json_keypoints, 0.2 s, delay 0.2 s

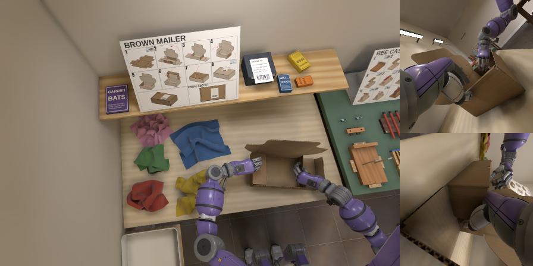R 526 -102 27, 77 -12 -63, 15 99 0, 0, tips 14 40 124, 20 53 126, 4 53 125, -12 52 122. L 559 136 91, 28 -60 -75, 10 80 -59, 23, tips 15 -29 122, 21 -67 124, 4 -67 123, -13 -78 122. Base. Camera 376 407 1216, 32 -3 -95, -13 -99 -1
{"right": {"points": [433.9, -88.1, 102.2, 524.8, -112.0, 26.9, 527.9, -92.3, 27.0], "thumb": [14.2, 39.8, 124.2], "index": [20.5, 53.2, 125.6], "middle": [3.9, 53.1, 125.1], "ring": [-12.1, 51.7, 122.2]}, "left": {"points": [526.4, 207.1, 181.6, 561.5, 152.6, 78.4, 557.4, 118.5, 103.8], "thumb": [14.9, -29.0, 122.1], "index": [20.8, -66.6, 123.8], "middle": [4.0, -67.0, 122.7], "ring": [-12.9, -78.4, 122.0]}, "base": [0.0, 0.0, 0.000]}

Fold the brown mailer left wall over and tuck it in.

{"right": {"points": [434.1, -89.1, 94.4, 525.1, -113.5, 19.4, 528.2, -93.8, 19.4], "thumb": [18.6, 53.4, 119.4], "index": [20.3, 44.9, 122.6], "middle": [4.2, 51.5, 124.3], "ring": [-12.0, 48.6, 120.8]}, "left": {"points": [526.2, 194.8, 182.8, 563.4, 162.9, 68.5, 556.8, 106.8, 100.4], "thumb": [14.9, -15.5, 124.3], "index": [20.8, -76.2, 125.1], "middle": [4.0, -75.8, 124.9], "ring": [-12.9, -78.8, 121.5]}}
